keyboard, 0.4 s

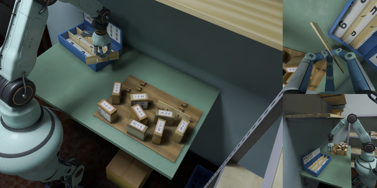R -136 907 989, -1 100 2, 63 -1 77, 0, tips 0 -6 145, 9 6 146, -6 3 145. Base. Camera 1047, 6 78 63, 100 -8 0

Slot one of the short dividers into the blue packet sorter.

> a32 r3 w74 q15 z7
